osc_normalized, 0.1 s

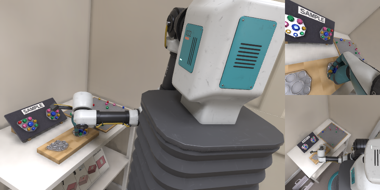R 344 -359 41, 0 0 -100, 9 -100 0, 4, tips 15 32 125, 16 58 126, 7 45 63, -10 42 56, -22 41 51. Base. Camera 316 467 591, -27 -88 -38, -96 23 15

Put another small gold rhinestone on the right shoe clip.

[0.000, 0.000, 0.000, 0.000, 0.000, 0.000, 0.70, 0.000, 0.000, 0.000, 0.000, 0.011, -0.004, 0.000, -0.006, 0.019, 0.006, -0.013, 0.006, 0.002, -0.016, 0.014, 0.000, 0.000, 0.000]
